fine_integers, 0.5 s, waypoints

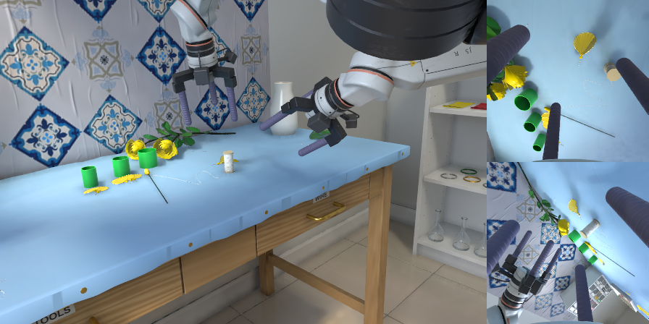R 651 314 107, 60 62 -50, -16 -53 -83, 116. L 734 498 137, 31 -4 -95, -46 -88 -11, 116. Camera -225 339 296, 95 9 -29, 7 -100 -5
65140,31426,10665,-20893,5488,-6143,11600,73431,49844,13675,-29715,7622,-4878,11594

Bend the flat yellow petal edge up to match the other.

done
